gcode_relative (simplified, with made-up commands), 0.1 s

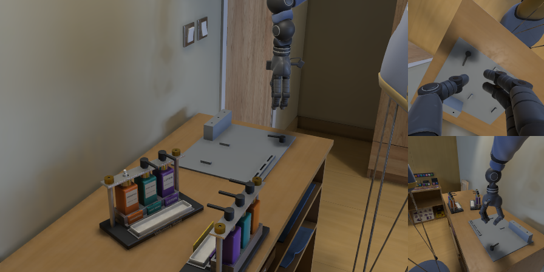R 355 -554 189, 2 0 -100, -3 100 0, 30, tips 0 -27 177, 15 25 178, -15 26 178. Base. Camera 705 1090 841, -5 -90 -43, -100 5 1

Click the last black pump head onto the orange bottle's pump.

G91 G1 X-9.2 Y-8.4 Z-19.6 A-0.1 B0.3 C3.0 S29.6
M100 (base) 0.1 0.1 0.1
